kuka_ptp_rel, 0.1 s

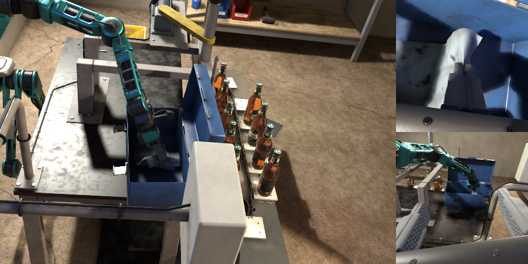R joints 35 9 3 123 -78 93 -37, 350 -58 457, -8 99 -7, 96 9 26, 94. L joints 71 75 -102 58 70 -43 -83, 424 718 91, 22 47 -85, 97 3 26, 2. Torso joints 140. Camera 1567 627 1177, -76 13 -64, 6 99 14

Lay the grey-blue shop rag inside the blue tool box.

L: PTP_REL {A1 -2.27, A2 -3.18, A3 0.74, A4 -5.12, A5 3.00, A6 2.48, A7 -1.88}
L: GRIP(0.4)
